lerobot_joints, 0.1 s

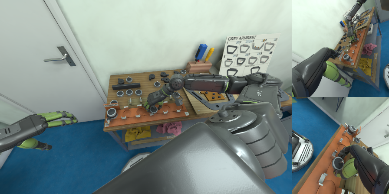R joints 30 78 -51 125 89 -48 -32, 330 -236 33, -2 -1 -100, 37 93 -1, 49, tips 15 16 124, 24 79 125, 7 80 125, -10 43 56, -22 42 51. L joints 50 83 -48 134 114 -44 -30, 334 170 197, 10 -29 -95, -33 89 -31, 96, tips 15 12 123, 21 -106 124, 4 -106 125, -13 -107 122, -28 -104 102. Torso joints 412. Base. Head -30 52. Camera 86 -38 553, 53 -31 -79, -50 -87 0
{"right_j1.pos": 30.5, "right_j2.pos": 78.2, "right_j3.pos": -50.9, "right_j4.pos": 125.2, "right_j5.pos": 89.4, "right_j6.pos": -48.0, "right_j7.pos": -32.1, "right_grip.pos": 51, "right_thumb_x.pos": 15.5, "right_thumb_y.pos": 15.9, "right_thumb_z.pos": 124.2, "right_index_x.pos": 23.9, "right_index_y.pos": 79.4, "right_index_z.pos": 125.3, "right_middle_x.pos": 6.6, "right_middle_y.pos": 79.8, "right_middle_z.pos": 125.1, "right_ring_x.pos": -10.3, "right_ring_y.pos": 42.8, "right_ring_z.pos": 55.6, "right_little_x.pos": -21.9, "right_little_y.pos": 41.8, "right_little_z.pos": 50.8, "left_j1.pos": 50.5, "left_j2.pos": 83.4, "left_j3.pos": -48.3, "left_j4.pos": 134.1, "left_j5.pos": 113.6, "left_j6.pos": -44.5, "left_j7.pos": -30.3, "left_grip.pos": 100, "left_thumb_x.pos": 15.0, "left_thumb_y.pos": 12.0, "left_thumb_z.pos": 123.1, "left_index_x.pos": 21.1, "left_index_y.pos": -105.6, "left_index_z.pos": 124.2, "left_middle_x.pos": 4.0, "left_middle_y.pos": -106.2, "left_middle_z.pos": 125.3, "left_ring_x.pos": -12.6, "left_ring_y.pos": -106.9, "left_ring_z.pos": 121.5, "left_little_x.pos": -28.2, "left_little_y.pos": -104.4, "left_little_z.pos": 102.2, "t1.pos": 411.5, "forward.pos": 0.0, "left.pos": 0.0, "turn_left.pos": 0.0, "pan.pos": -30.0, "tilt.pos": 52.1}

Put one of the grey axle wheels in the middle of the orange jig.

{"right_j1.pos": 30.7, "right_j2.pos": 78.3, "right_j3.pos": -50.7, "right_j4.pos": 125.3, "right_j5.pos": 89.6, "right_j6.pos": -48.3, "right_j7.pos": -32.1, "right_grip.pos": 54, "right_thumb_x.pos": 15.4, "right_thumb_y.pos": 14.0, "right_thumb_z.pos": 124.1, "right_index_x.pos": 23.9, "right_index_y.pos": 80.3, "right_index_z.pos": 125.3, "right_middle_x.pos": 6.5, "right_middle_y.pos": 81.6, "right_middle_z.pos": 125.1, "right_ring_x.pos": -10.4, "right_ring_y.pos": 43.1, "right_ring_z.pos": 55.2, "right_little_x.pos": -21.2, "right_little_y.pos": 41.0, "right_little_z.pos": 51.6, "left_j1.pos": 50.5, "left_j2.pos": 83.4, "left_j3.pos": -48.3, "left_j4.pos": 134.1, "left_j5.pos": 113.6, "left_j6.pos": -44.5, "left_j7.pos": -30.3, "left_grip.pos": 100, "left_thumb_x.pos": 15.0, "left_thumb_y.pos": 11.9, "left_thumb_z.pos": 123.1, "left_index_x.pos": 21.1, "left_index_y.pos": -105.6, "left_index_z.pos": 124.2, "left_middle_x.pos": 4.0, "left_middle_y.pos": -106.2, "left_middle_z.pos": 125.3, "left_ring_x.pos": -12.6, "left_ring_y.pos": -106.9, "left_ring_z.pos": 121.5, "left_little_x.pos": -28.2, "left_little_y.pos": -104.3, "left_little_z.pos": 102.2, "t1.pos": 411.5, "forward.pos": -0.1, "left.pos": 0.2, "turn_left.pos": 0.0, "pan.pos": -30.0, "tilt.pos": 52.1}
